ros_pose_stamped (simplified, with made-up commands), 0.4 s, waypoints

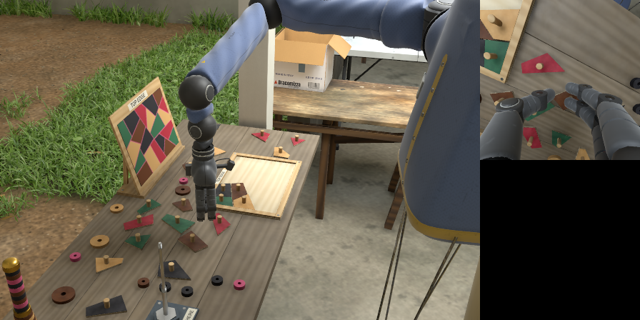R 674 -148 85, 0 0 -100, -29 96 0, 17, tips 0 -20 176, 15 19 178, -15 19 178. Base. Camera 358 1130 966, 15 -87 -48, -99 -17 0
pose: {position: {x: 0.6739, y: -0.1478, z: 0.0852}, orientation: {x: -0.146, y: 0.989, z: 0.001, w: 0.001}}
gripper: {position: 0.0168}
thumb: {thumb_x: 0.0000, thumb_y: -0.0203, thumb_z: 0.1762}
index: {index_x: 0.0152, index_y: 0.0187, index_z: 0.1776}
middle: {middle_x: -0.0152, middle_y: 0.0192, middle_z: 0.1776}
base: {forward: 0.0000, left: 0.0000, turn_left: 0.000}

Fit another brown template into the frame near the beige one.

pose: {position: {x: 0.7340, y: -0.0907, z: 0.0846}, orientation: {x: -0.247, y: 0.969, z: -0.004, w: 0.000}}
gripper: {position: 0.0185}
thumb: {thumb_x: 0.0000, thumb_y: -0.0211, thumb_z: 0.1762}
index: {index_x: 0.0152, index_y: 0.0200, index_z: 0.1777}
middle: {middle_x: -0.0152, middle_y: 0.0201, middle_z: 0.1777}
base: {forward: 0.0000, left: 0.0000, turn_left: -0.001}
